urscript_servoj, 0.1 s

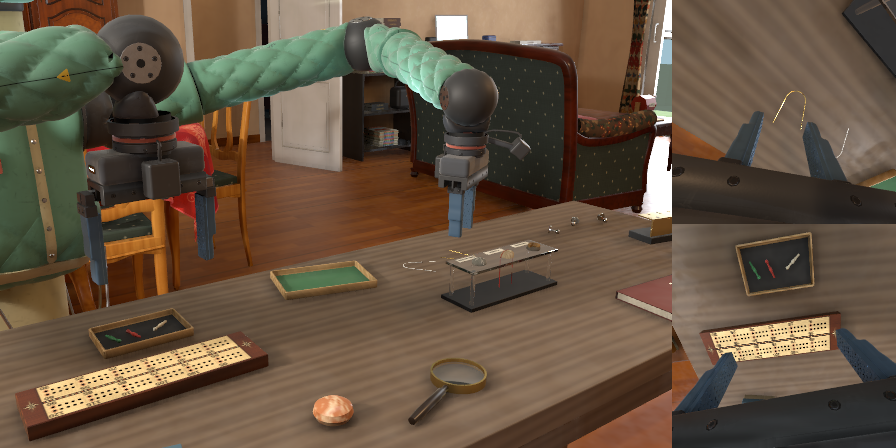R joints 97 26 -84 97 97 -98 71, 771 11 127, 0 0 -100, 0 100 0, 110. L joints -49 112 45 100 103 -82 -131, 733 554 52, -1 0 -100, 39 -92 0, 45. Torso joints 452. Camera 1414 -247 370, -75 59 -29, 62 78 0
servoj([1.6914, 0.4569, -1.4632, 1.6873, 1.6907, -1.7138, 1.2452]) # right
rq_move(0) # right
servoj([-0.8589, 1.9605, 0.7930, 1.7472, 1.7973, -1.4248, -2.2944]) # left
rq_move(151) # left
set_torso([0.452])

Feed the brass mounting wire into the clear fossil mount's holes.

servoj([1.6915, 0.4577, -1.4626, 1.6876, 1.6915, -1.7141, 1.2450]) # right
servoj([-0.8650, 1.9587, 0.7879, 1.7501, 1.7913, -1.4070, -2.3186]) # left
set_torso([0.451])
